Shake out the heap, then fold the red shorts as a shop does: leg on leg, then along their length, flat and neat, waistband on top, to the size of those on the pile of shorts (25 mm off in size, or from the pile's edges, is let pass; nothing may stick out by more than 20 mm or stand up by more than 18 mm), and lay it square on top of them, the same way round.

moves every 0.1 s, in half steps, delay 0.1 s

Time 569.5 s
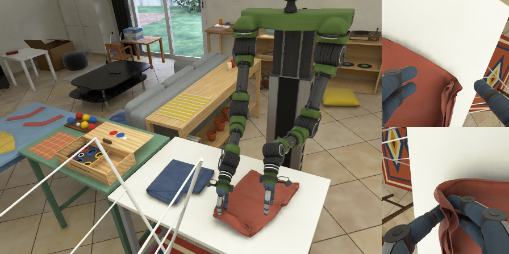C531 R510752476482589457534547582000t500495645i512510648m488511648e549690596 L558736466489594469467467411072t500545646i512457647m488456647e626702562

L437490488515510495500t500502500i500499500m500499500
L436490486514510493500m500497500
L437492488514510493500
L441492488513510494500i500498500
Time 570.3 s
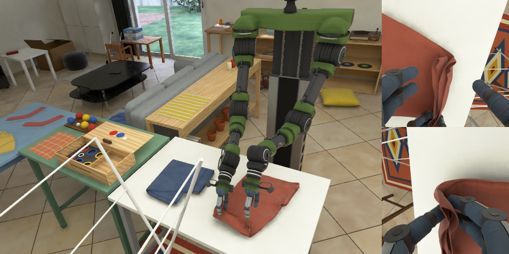C531 R510752476482589457534547582000t500495645i512510648m488511648e549690596 L540735462493599485457483412070t500544645i512457646m488457647e611684549

hold
hold
L501496502
hold
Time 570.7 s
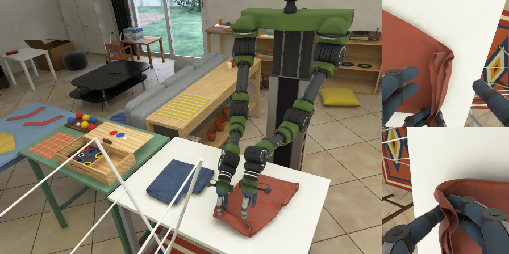C531 R510752476482589457534547582000t500495645i512510648m488511648e549690596 L538735462493599486456484412070t500544645i512457646m488457647e610683548

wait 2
L501500502
Re499506498 L501506502e496502495
R502494504e498520501 L501516502e496512495
Re500534504 L501528502e496524495
Re500544504 L501536502e497534495
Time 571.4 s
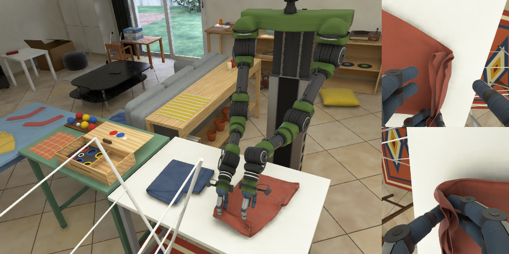C531 R510751476482588457534547582000t500495645i512510648m488511648e549693596 L538737462493599486456484412070t500544645i512457646m488457647e610685548

Re500550504 L502542504e498540496
R499498503e499552503 L502546504e498544496
Re498548501 L502544504e498542496
R501498502e497542499 L501540502e497536495
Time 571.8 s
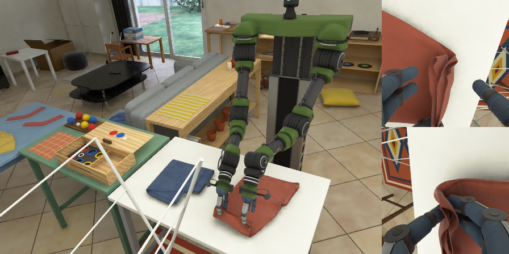C531 R510752476482588457534547582000t500495645i512510648m488511648e550699597 L538743462493599486456484412070t500544645i512457646m488457647e610690548

Re499532498 L501530502e497528495
L501518502
hold
hold
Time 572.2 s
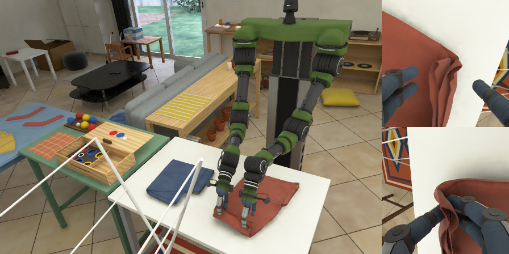C531 R510751476482588457534547582000t500495645i512510648m488511648e550706598 L538748462493599486456484412070t500544645i512457646m488457647e610696548

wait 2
L502506504
L502514504
L502522504
L501526502
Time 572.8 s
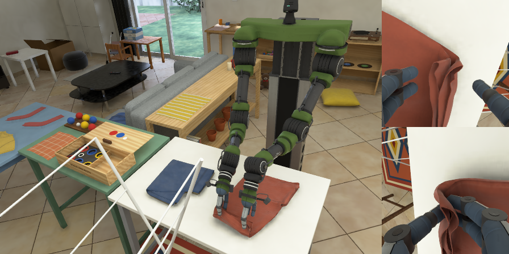C531 R510752476482589457534547582000t500495645i512510648m488511648e550706598 L538750462493599486456484412070t500544645i512457646m488457647e610696548

L501530502
L501530502
L502532504
L501530502
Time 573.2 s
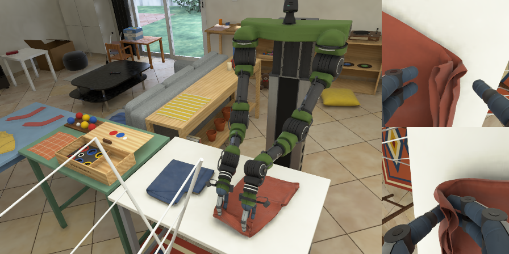C531 R510752476482589457534547582000t500495645i512510648m488511648e550706598 L538754462493599486456484412070t500544645i512457646m488457647e610696548

L501530502
L501524502
L504516503
L504508503
